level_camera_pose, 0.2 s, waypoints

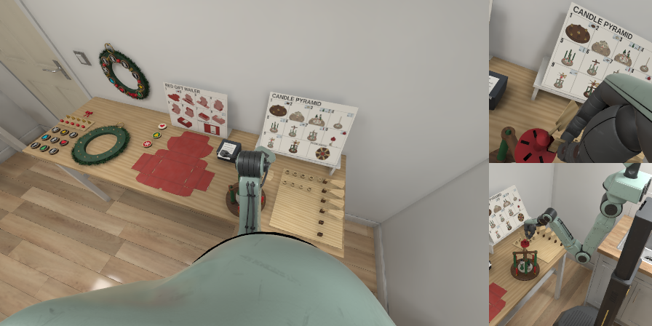R 41 638 445, -13 99 11, 56 -2 83, 0, tips 20 47 148, 23 65 150, 8 54 76, -13 52 67. Base. Camera 936, 0 80 60, 100 0 0
R510659361487599511556498583000t500500500i500500500m500500500r500500500 B500500500

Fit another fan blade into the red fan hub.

R510660361t502509497i501491497
